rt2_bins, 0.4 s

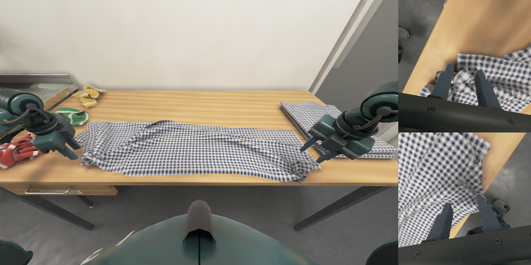R 381 -352 940, 19 2 -98, -74 -66 -16, 40. L 426 447 893, 8 3 -100, 93 34 9, 36. Base. Head 0 43. Camera 112 0 1280, 73 0 -68, 0 -100 0

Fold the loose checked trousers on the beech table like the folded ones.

0 130 127 121 113 130 177 161 131 125 120 128 128 128 172 128 128 128 128 128
